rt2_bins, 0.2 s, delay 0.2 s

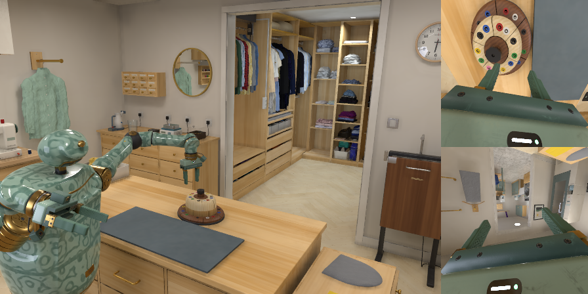R 400 -354 1296, 96 6 -29, -12 97 -21, 110. L 387 627 1071, 1 0 -100, -65 -76 -1, 60. Base. Camera 829 -1056 1671, -16 96 -23, 99 17 1

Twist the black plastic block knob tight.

0 128 128 128 128 128 128 0 110 109 132 128 128 128 116 128 128 128
